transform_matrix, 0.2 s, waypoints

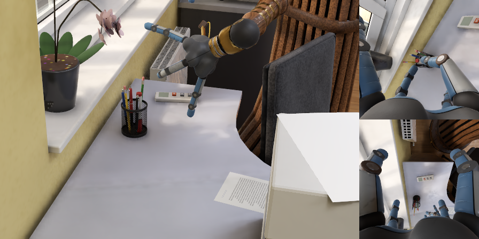R 516 -129 345, 0 0 -100, 0 100 0, 195, tips 0 -110 179, 109 0 179, 0 109 179, -109 0 179. L 753 200 206, 47 -67 -57, -86 -49 -12, 19, tips 0 19 179, 146 0 157, 0 -19 178, -144 0 159. Camera 1607 1507 892, -50 -72 -48, -83 55 4
right matrix: -1.000 -0.001 -0.002 0.516 -0.001 1.000 0.000 -0.129 0.002 0.000 -1.000 0.345; gripper: 0.195; thumb: 0.000 -0.110 0.179; index: 0.109 0.000 0.179; middle: 0.000 0.109 0.179; ring: -0.109 0.000 0.179
left matrix: 0.201 -0.861 0.467 0.753 -0.549 -0.494 -0.674 0.200 0.811 -0.121 -0.572 0.206; gripper: 0.019; thumb: 0.000 0.019 0.179; index: 0.146 0.000 0.157; middle: 0.000 -0.019 0.178; ring: -0.144 0.000 0.159

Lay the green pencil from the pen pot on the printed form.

right matrix: -1.000 -0.001 -0.001 0.516 -0.001 1.000 0.000 -0.128 0.001 0.000 -1.000 0.345
left matrix: 0.195 -0.860 0.471 0.763 -0.548 -0.494 -0.675 0.186 0.814 -0.126 -0.567 0.195; thumb: 0.000 0.019 0.178; index: 0.146 0.000 0.158; ring: -0.147 0.000 0.157
